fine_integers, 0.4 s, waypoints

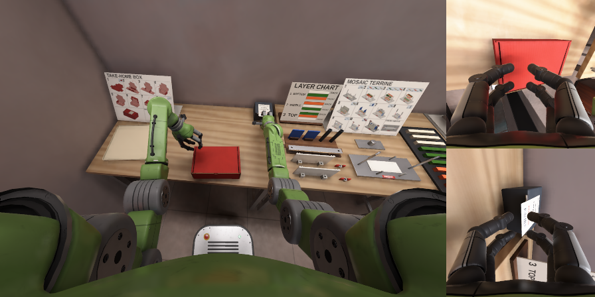R 779 -265 86, 87 -8 -49, 48 -5 87, 22, tips 19 -19 146, 18 19 147, -18 18 146, -18 -19 146. L 513 135 174, 0 -37 -93, 0 -93 37, 21, tips 19 19 147, 18 -19 147, -18 -19 147, -18 19 147. Base. Head 0 57. Camera 102 0 784, 54 0 -84, 0 -100 0
77934,-26488,8606,16345,14818,8739,2205,1857,-1908,14648,1842,1897,14659,-1842,1847,14644,-1842,-1856,14634,51302,13479,17353,27604,7,0,2128,1881,1870,14661,1842,-1857,14673,-1842,-1914,14685,-1843,1865,14668,0,0,0,14,10017

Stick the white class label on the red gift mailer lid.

80570,-26703,7965,16357,14843,8735,2179,1856,-1863,14663,1842,1924,14668,-1842,1872,14653,-1842,-1882,14643,51396,13455,17301,27602,6,-13,2181,1881,1888,14711,1842,-1809,14662,-1842,-1835,14687,-1842,1857,14672,8,6,-1,18,10017
